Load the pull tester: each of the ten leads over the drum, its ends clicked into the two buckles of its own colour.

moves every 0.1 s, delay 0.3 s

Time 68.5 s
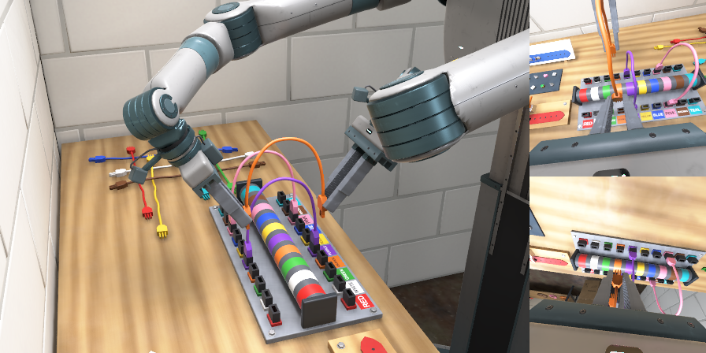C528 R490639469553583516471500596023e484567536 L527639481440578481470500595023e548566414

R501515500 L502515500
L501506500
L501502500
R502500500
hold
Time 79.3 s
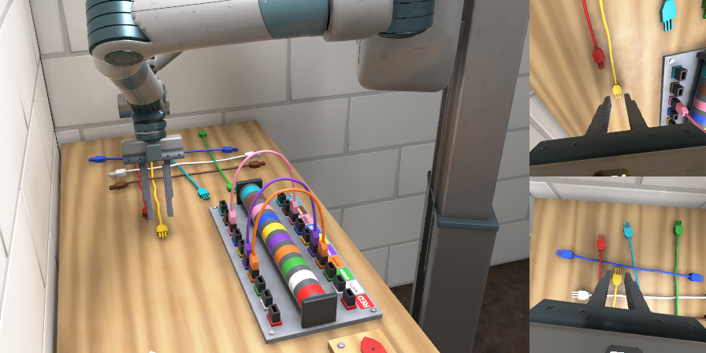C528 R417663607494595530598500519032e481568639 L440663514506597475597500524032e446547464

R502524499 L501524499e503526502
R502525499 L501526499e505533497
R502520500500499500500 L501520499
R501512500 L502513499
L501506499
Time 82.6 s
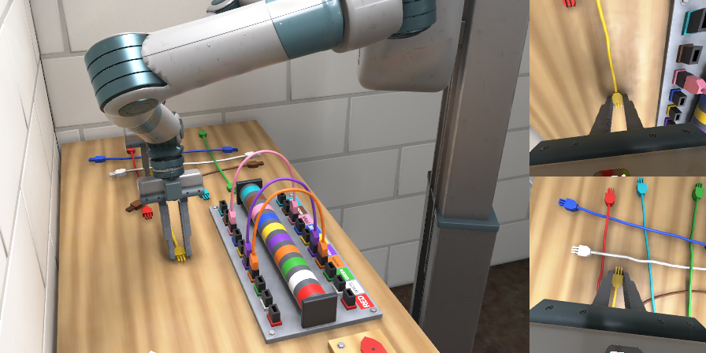C528 R424673582491595530596500528023e477576625 L453673491509597476595499531023e452558439

hold
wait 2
R502499501 L501499501
R502499502 L501499502
hold
R501499502
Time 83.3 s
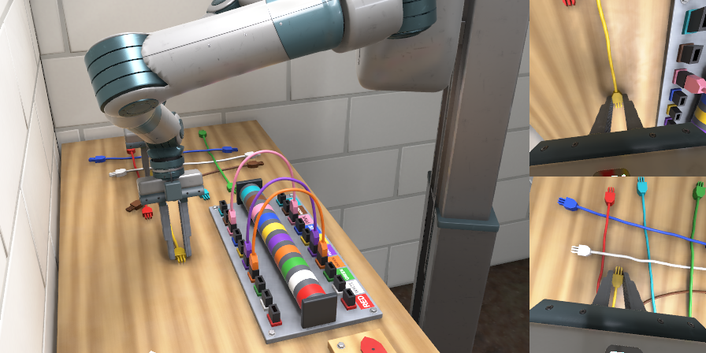C528 R424673582491595530596500528023e477576625 L453674491509597476595499531023e452558439

hold
hold
hold
R501499500500500500510 L501499500500500501510
R501499500500500500509 L501499500500500501509
hold
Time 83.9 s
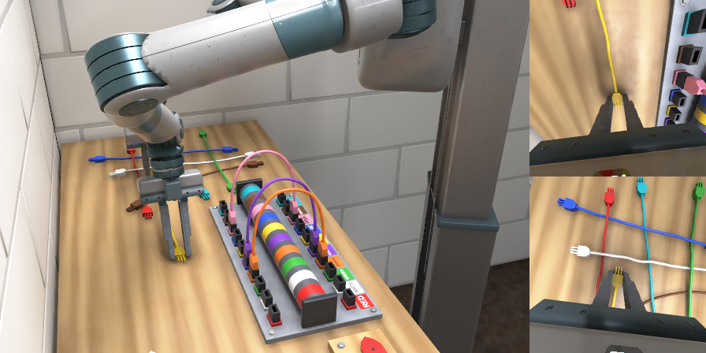C528 R424673582491595530596500528023e478576625 L453674491509597476595499531023e452558439

hold
R501493501 L501493501
R500481503 L500481502
R494470514 L494471514
R483465533 L483465532
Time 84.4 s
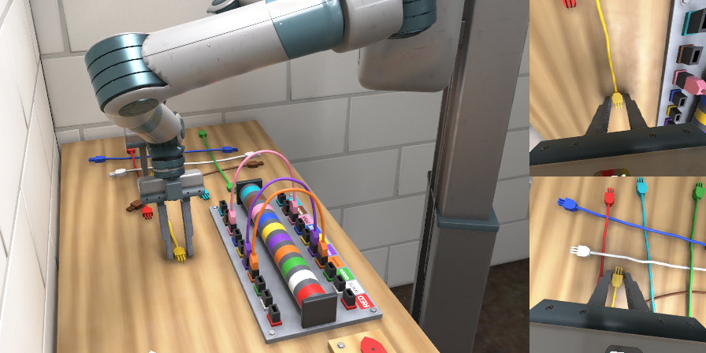C528 R424673582491595530596500528032e477576625 L453674491508597476595500531032e452558439

R472470554500501500500 L471469553
R462479572 L462478569499501500500e486493565
R459490579 L458489576
R458496579499501500500 L458496577
R464500568 L463500567500501501500
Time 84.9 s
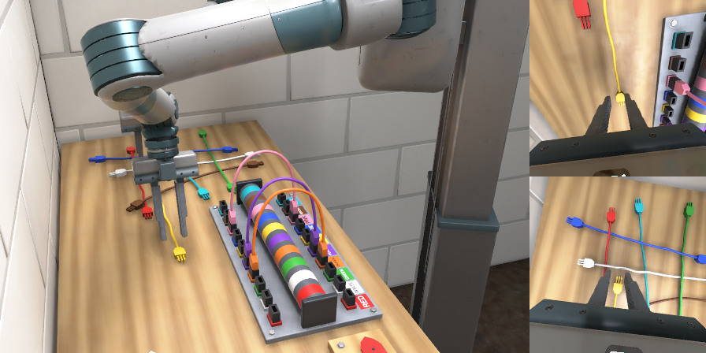C528 R419663590491595531596500528032e478570631 L448664499508597476595500531032e449553444

R471503555500501501500 L472503553
R481504537 L481505536501501501500
R488503522 L488504522
R494502511 L493503511
hold
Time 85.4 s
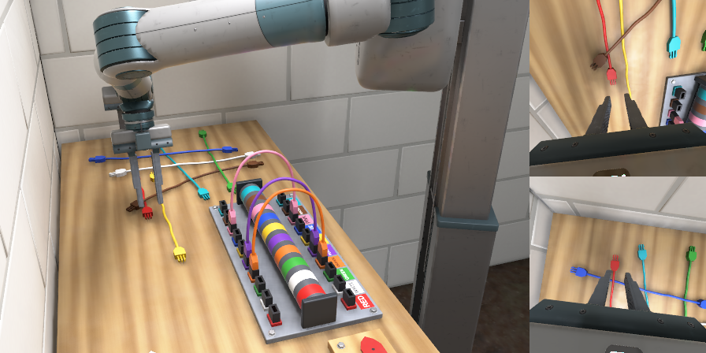C528 R403662619492595529596499527032e479567637 L432662527508596475595500530032e446555472

hold
hold
hold
hold
hold
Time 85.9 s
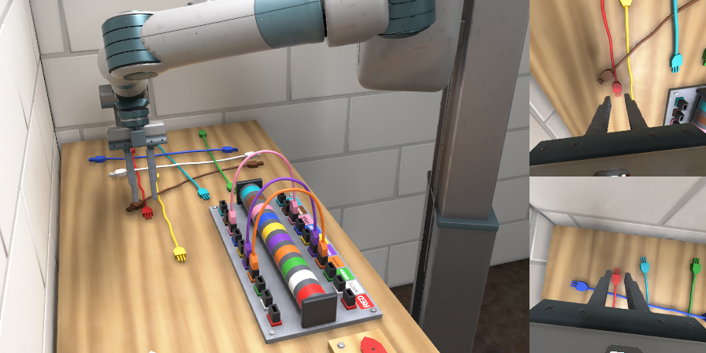C528 R399663625492595530596500527032e479568636 L428663533507597475596500530032e447558478

R501498498 L501499498
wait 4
R501507498500498500500e497504491 L501508501
R501516497500496500500e497509488 L501517503
R501524497500496500500e496514484 L501525503
R501525497 L501526502
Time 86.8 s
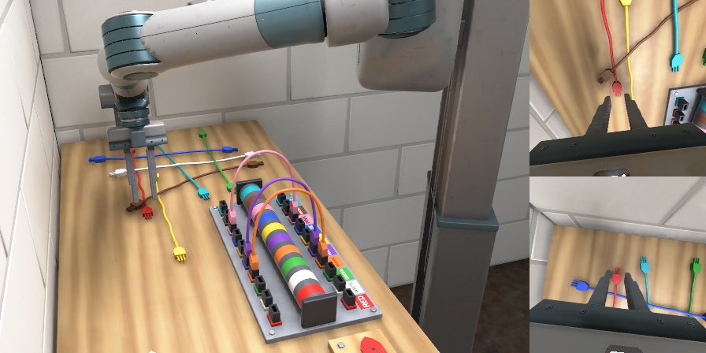C528 R399663625491595530596500527032e479568636 L428663533507597475596500530032e447558478

R502520498 L501520500
R502513498 L501513499
hold
L501502499500500500500
hold
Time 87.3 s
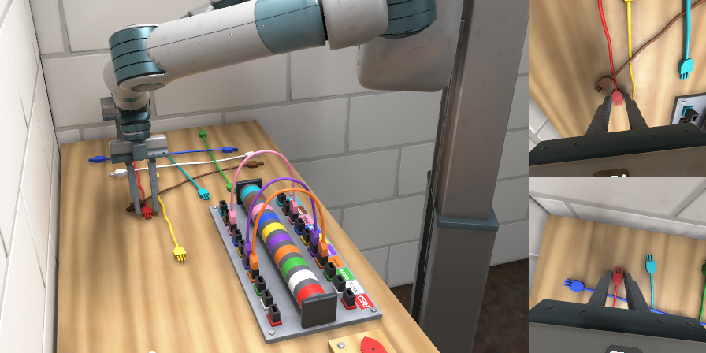C528 R399672624491595529595500530032e479572632 L428672534508597475596500530032e449564481

L501499500
hold
hold
hold
R502499499500500500468 L501499499500500500468
hold
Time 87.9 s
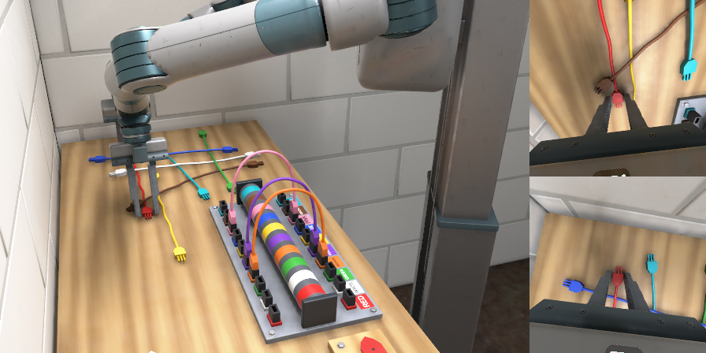C528 R399673624490595529595500530032e479573631 L428674534508597475596500530032e449565481

hold
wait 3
R502495499 L501498499
R502490498 L502496497
R504487492 L503495491e498494495
R507487481 L506495480
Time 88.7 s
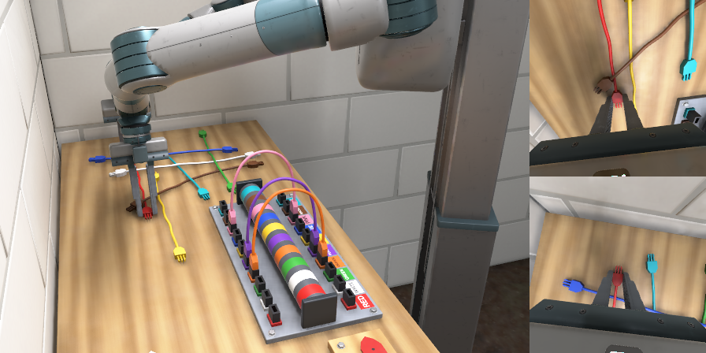C528 R399673624490595529595500530023e479573631 L428674534508597475596500530023e449565482

R510491469 L508496468
R513494459 L511498457500501500500
R514498455501501500500 L511499454
R515500456 L511500454
R513504464 L510501463
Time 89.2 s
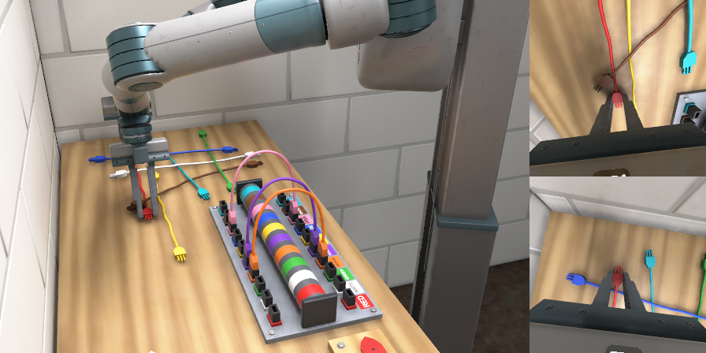C528 R401670620490595529595500530023e479571633 L429672529507597475596500529023e448562477

R509507474 L508502474
R506509486 L505502485
R503508494 L503502493
R502505498499500500500
hold
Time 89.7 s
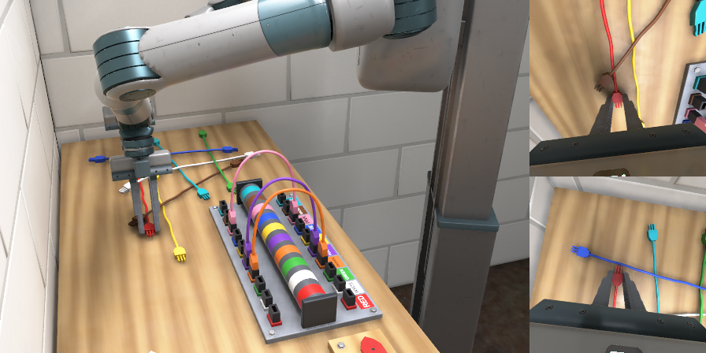C528 R406671604491595530596500529023e478573628 L433673513507597475596500529023e448560461

hold
hold
hold
hold
R501499500500500500510 L501499500500500500510
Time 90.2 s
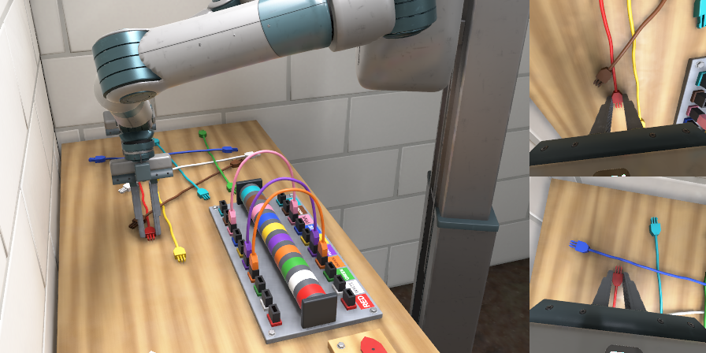C528 R406673603491595530596500529023e478575627 L434674511507597475596500529023e448561460

R501499500500500500509 L501499500500500500509
hold
hold
hold
hold
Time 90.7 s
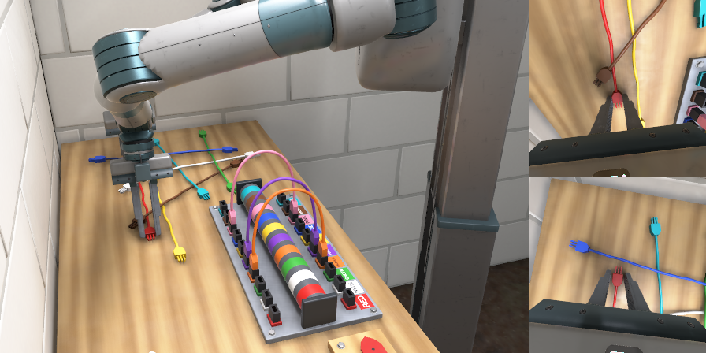C528 R406673603491595530596500529032e478575627 L434674511508597475596500529023e448561460

R502497500 L501497500
R502487500e496492499 L501488499e497491500
R505475500500501500500 L499476499499502500500
R522462503500505500500 L488463495495508499500
R544455505499511500500 L474455492491517498500
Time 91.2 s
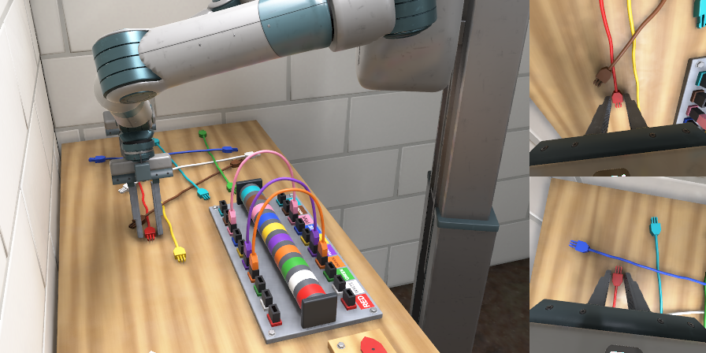C528 R406673603491595530596500529032e478575627 L434673511508597475596500529032e448561460

R565454506498517499500 L458456488485526498500
R578458501496522499500e524483550 L448461488481532499500e496477543
R584469488495527499500e521493537 L439472490478536501500
R582480473495531499500e516502523 L434482492476539503500e502501552
R574490458495533499500 L434491495477538506500e504516544
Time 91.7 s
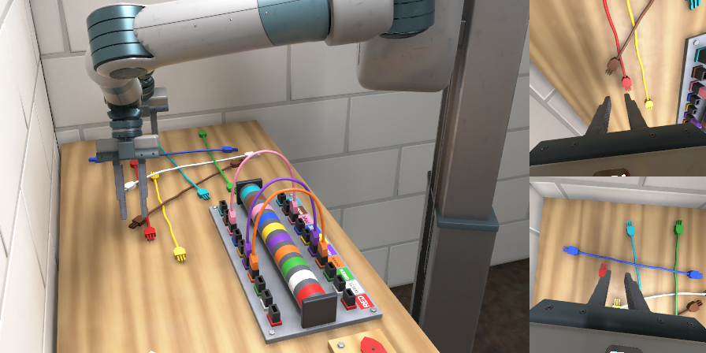C528 R420658604494595529598501518032e481567639 L425659508503593464600500510032e446552463

R564496450496532499500 L438497497479536507500e506526532
R550500451496528499500 L449499499483530508500e506523521
R537502458497522499500 L461499500488523507500e504521514
R524502471498515499500 L475499501492516506500e504517505
R514501482 L486499501e503514501
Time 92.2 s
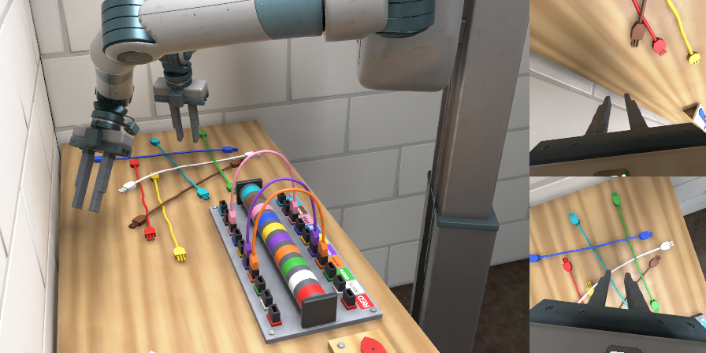C528 R449652592504597523597502477032e487567649 L399654506476578443592499460032e446551480

R507500491499504499500 L494499500498505502500e502510499
hold
hold
hold
hold
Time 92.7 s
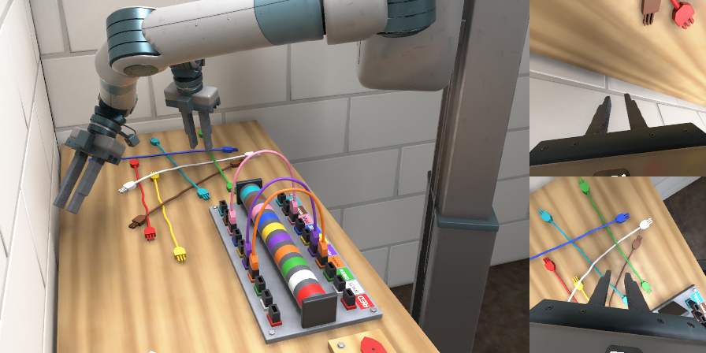C528 R457653583508598519592500460032e486572645 L390653506461571441583499444032e447557482

B500500496
B502501486
B504502472
B506503457
B507503445
B508504435
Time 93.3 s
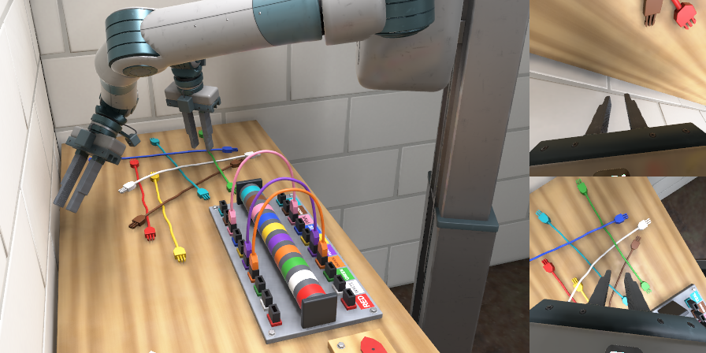C528 R458652584509598519591500459032e488572647 L390653509460571442582500442032e446557484

B509504429
B510504426
B510504427
B509504431
B507504439
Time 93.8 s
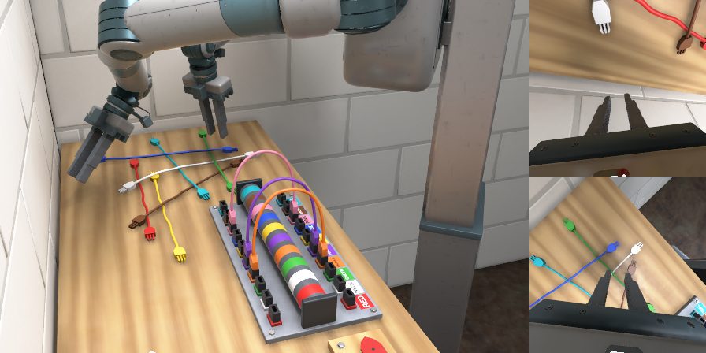C528 R468653607513598517581499441032e510572662 L386654548449571452568500427032e436557511

B506503450
L501499498 B505502463
R501499498501500500500 B503501478
hold
hold
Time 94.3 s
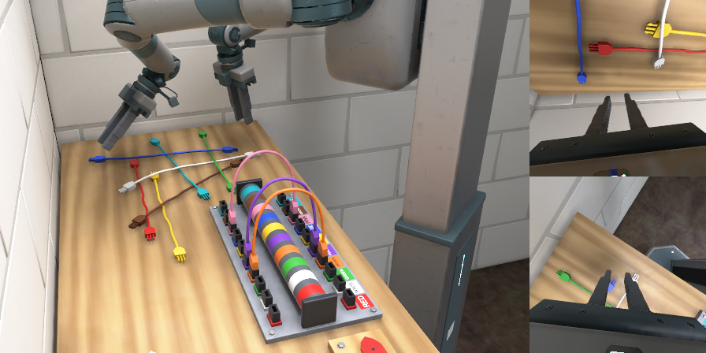C528 R485653630516598513565499424032e539572673 L391654591439571465549499413032e431557544

hold
hold
hold
hold
R501500489500504501500 L495499503499504502500
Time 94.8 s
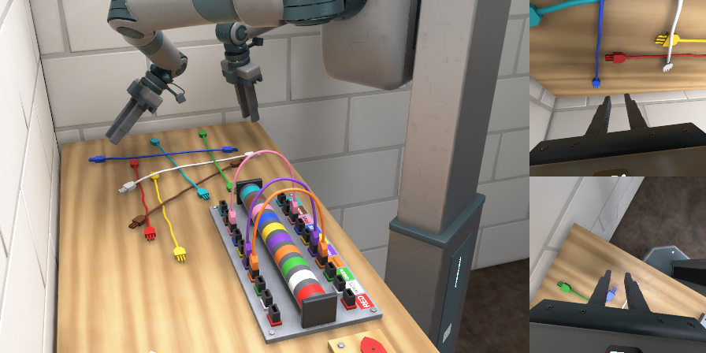C528 R488653633517598513561500421032e544572675 L393654598438571467546500411032e432557550

R501502476499509501500 L488498508498509505500
R501505454499517502500 L476498517497517510500e506510505
R501507438498523503500 L468499524496524514500e505516500
R501507434498525503500 L466503525496525515500e505523497
R500506441498522503500 L470509522497522513500e505528494
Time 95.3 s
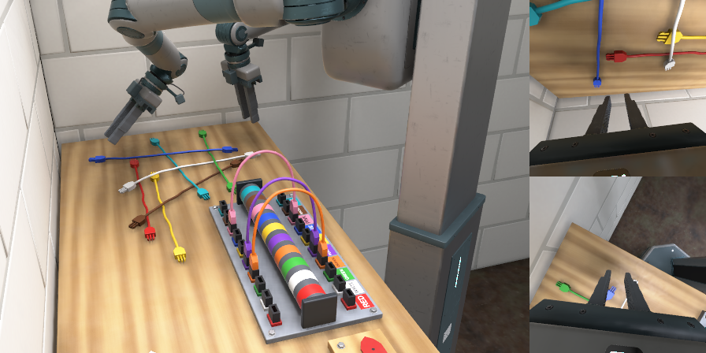C528 R488653631517598512559500419032e543573674 L392653599435570469543499410032e432557550

R500504460499515502500 L480516514499515509500e507529497
L490521507e508531496
L497519503e508527497
L500513501e506522496
L500506499
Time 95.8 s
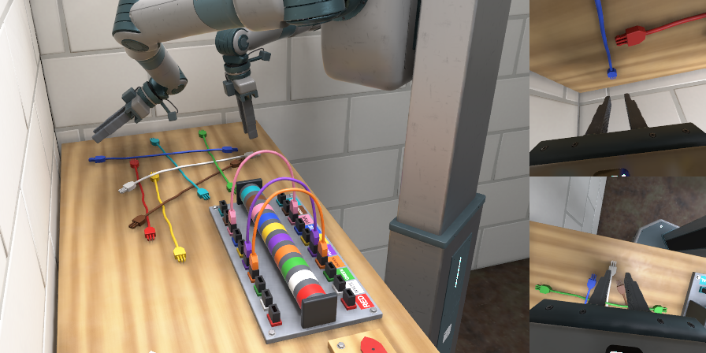C528 R489656608516599505533500406032e537583665 L379656608418556487516500401032e434565549

hold
R501499499
hold
L501499499
hold
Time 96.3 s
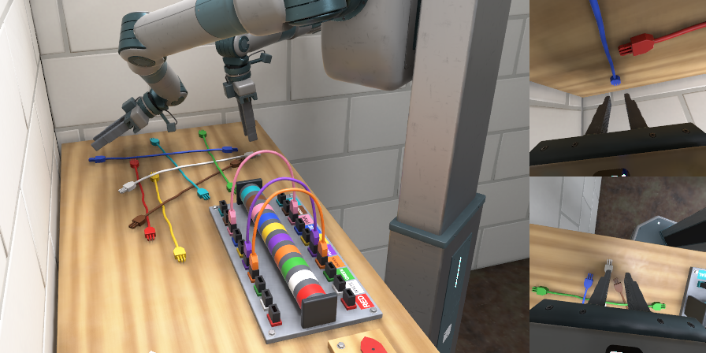C528 R489656607515599505530500405032e536583665 L378662609417555490512500401032e435572548

hold
hold
R501500500
L501499500
hold
hold
L501498499
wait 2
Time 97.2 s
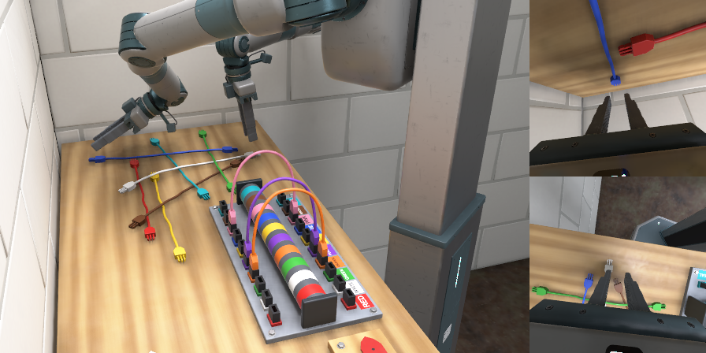C528 R489656607515599505530500405032e537584665 L378662609417555490512500401032e435573548

L501507498
L502516498500500499500
L502524498
L501525499
L501519499
L502512500
L501505499
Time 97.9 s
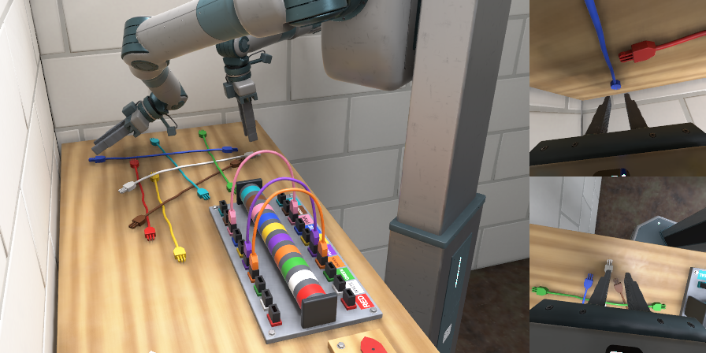C528 R489656607515599505530500405032e537584665 L379666609417555490513500401032e437576548

hold
hold
hold
L501499499
hold
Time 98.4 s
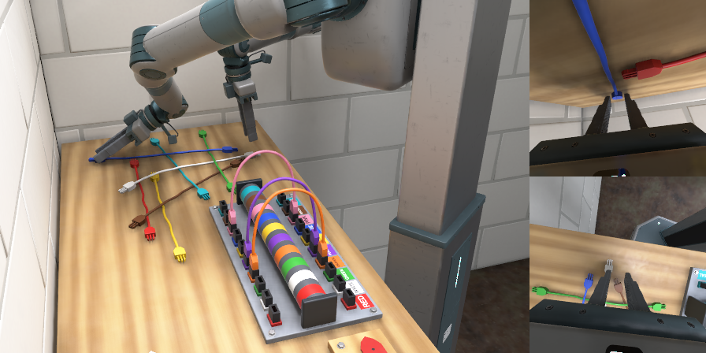C528 R489656607515599505530500405032e537584665 L379671609417555490512500401032e440580549

hold
R500498499 L501499499500500500468
R500498500
R499497501
R498497501 L501498499500500499500
R498499502501500498500 L501496499500500494500
R497501504502501495500 L501493499501500486500
R491501510503503489500 L503491498503500474500
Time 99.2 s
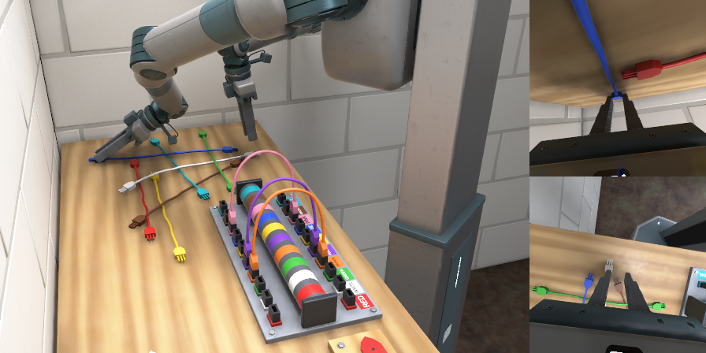C528 R489656607515599505530500405032e537583665 L379671609417555490512500401023e440580549

R484498516505505483500e465484482 L505489499504499464500
R478495522506507478500e451472475 L508489499505499457500
R474494525506508475500e442465467 L511489501506500455500
R474497527506507475500e442468459 L512491502506500459500
R475501526505507476500e446478451 L513492503506501463500
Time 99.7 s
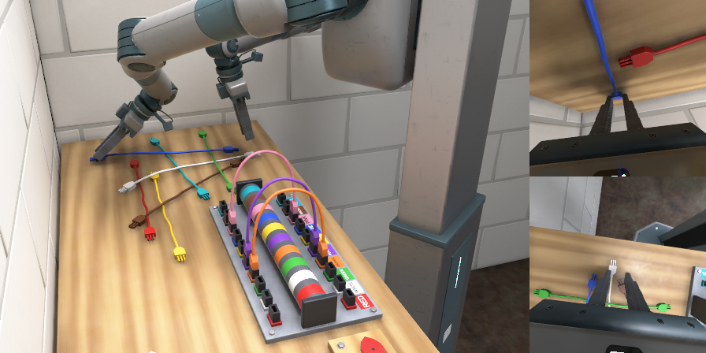C528 R486656610525597507528500404032e531582662 L379670608432573490513499401023e433573544

R480507522504505481500 L513494503504501471500
R485514517503504486500 L511495502503500479500
R492516511502502492500 L509496501502500487500
R497515506
R501510503 L504497500501500497500
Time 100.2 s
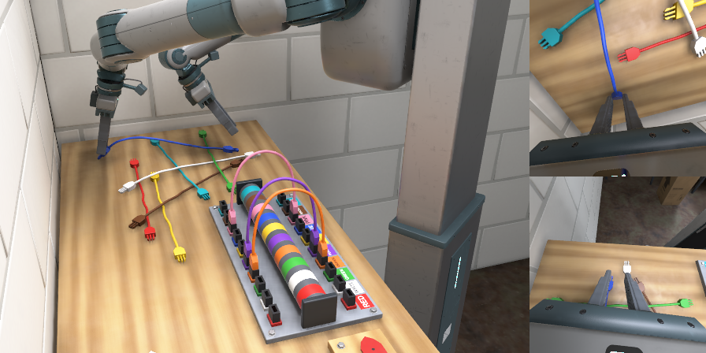C528 R475656620557581510518499402032e510571646 L383667609480598497512499401023e428568538

hold
hold
hold
hold
hold
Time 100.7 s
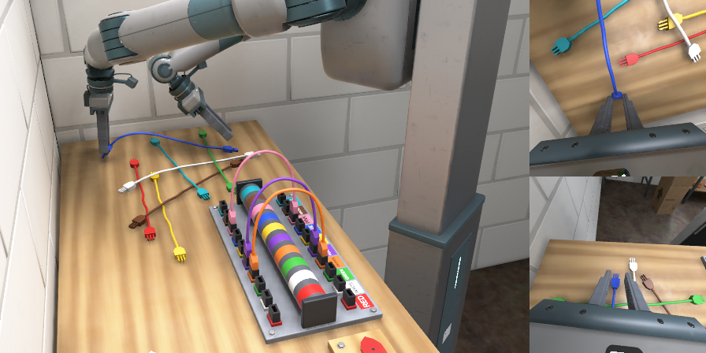C528 R473662623563577510516499401032e506575637 L385666609492600499512500401023e429569539

hold
hold
L503498499
hold
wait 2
R502508500501500499500
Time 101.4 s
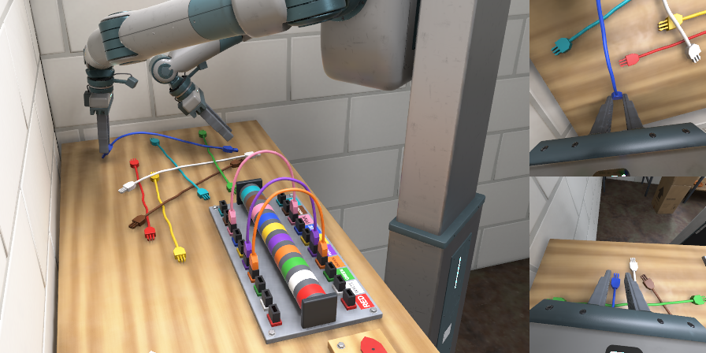C528 R473662623563577510516500401032e506575637 L385666609492600499512500401023e429569539

R503517501501499498500
R503524501
R502525501
R501519500
R502513500500500500500
R502506500
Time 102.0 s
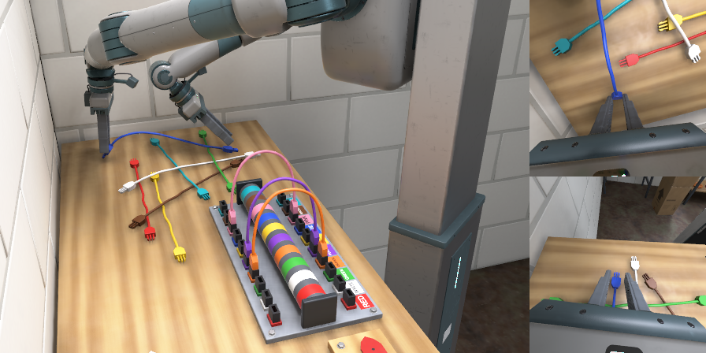C528 R473666623564576511517500401032e505578634 L385666609492600499512500401023e429569539

hold
hold
hold
hold
R502499500500500500468 L502497499
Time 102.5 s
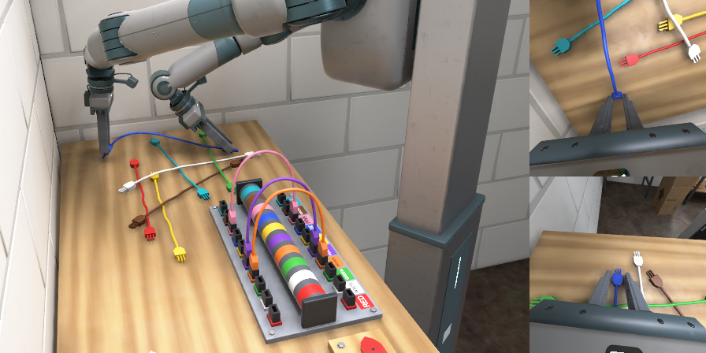C528 R473672624565575511517500401032e505582629 L385666609492600499512500401023e429569539

L502496499
hold
R502497499 L502495499
R502490498500500502500 L503493498500500499500
R502482496500500504500 L505489497500500498500
R502475491499501510500e512478537 L511484493500501495500
